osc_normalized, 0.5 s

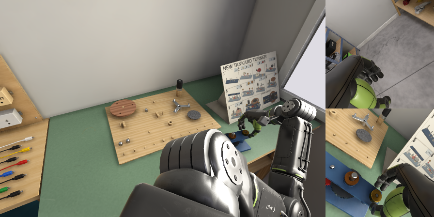R -132 -633 84, 1 -1 -100, 64 -77 1, 33, tips 15 23 124, 24 70 125, 6 71 125, -10 40 66, -21 39 60. L 221 533 284, 1 1 -100, -71 -71 -1, 41, tips 15 -19 124, 21 -75 125, 4 -75 125, -13 -75 121, -28 -76 109. Base. Head -70 40. Camera 46 -79 595, 26 -72 -64, -94 -34 0

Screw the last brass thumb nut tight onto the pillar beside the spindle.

[0.001, 0.003, -0.007, 0.000, 0.000, 0.000, 0.51, -0.001, 0.032, 0.000, 0.000, -0.022, 0.000, 0.000, -0.029, 0.000, 0.000, 0.000, 0.000, 0.000, 0.000, 0.000, 0.000, 0.000, 0.000, 0.000, 0.000, 0.000, 0.16, 0.000, 0.000, 0.000, 0.000, 0.000, 0.000, 0.000, 0.000, 0.000, 0.000, 0.000, 0.000, 0.000, 0.000, 0.000, 0.000, 0.000, 0.000, 0.000, 0.000]
